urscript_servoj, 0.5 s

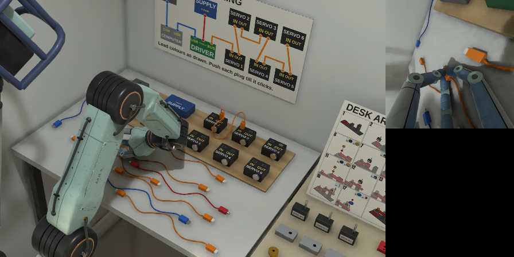R joints 3 13 118 63 64 41, 402 180 6, -4 80 -60, 2 -60 -80, 13, tips 0 -17 146, 13 -6 143, -11 -6 144. Torso joints 56. Base. Camera -564 -673 1152, 66 40 -64, 56 -83 5
servoj([0.0522, 0.2206, 2.0581, 1.1036, 1.1235, 0.7124])
rq_move(231)
set_thumb([0.000, -0.017, 0.146])
set_index([0.013, -0.006, 0.143])
set_middle([-0.011, -0.006, 0.144])
set_torso([0.056])
set_base([0.000, 0.000, 0.0000])

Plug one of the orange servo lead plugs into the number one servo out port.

servoj([0.0538, 0.1584, 2.0357, 1.0677, 1.1636, 0.7956])
rq_move(218)
set_thumb([0.000, -0.002, 0.136])
set_index([-0.023, -0.012, 0.118])
set_middle([0.024, -0.013, 0.117])
